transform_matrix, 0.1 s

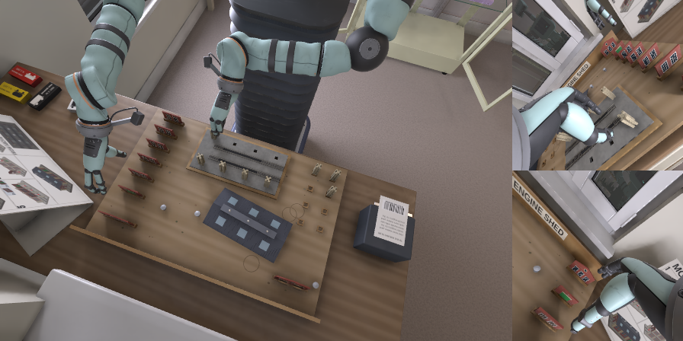R 633 -247 147, 0 0 -100, 100 0 0, 81, tips 13 -10 103, 18 89 104, 3 90 105. L 403 -68 107, 3 0 -100, -100 -2 -3, 19, tips 13 -17 104, 13 -61 105, 6 -37 59. Base. Camera 770 132 758, -39 -9 -92, -33 94 4
right matrix: 0.001 1.000 -0.002 0.633 1.000 0.000 0.005 -0.247 0.005 -0.002 -1.000 0.147; gripper: 0.081; thumb: 0.013 -0.010 0.103; index: 0.018 0.089 0.104; middle: 0.003 0.090 0.105
left matrix: 0.019 -0.999 0.032 0.403 -1.000 -0.019 -0.004 -0.068 0.004 -0.032 -0.999 0.107; gripper: 0.019; thumb: 0.013 -0.017 0.104; index: 0.013 -0.061 0.105; middle: 0.006 -0.037 0.059
base: 0.000 0.000 0.000

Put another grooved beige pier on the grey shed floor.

right matrix: 0.001 1.000 -0.002 0.633 1.000 -0.001 0.004 -0.247 0.004 -0.002 -1.000 0.147
left matrix: 0.020 -0.999 0.031 0.404 -1.000 -0.020 -0.001 -0.021 0.002 -0.031 -1.000 0.107; gripper: 0.020; middle: 0.005 -0.037 0.062
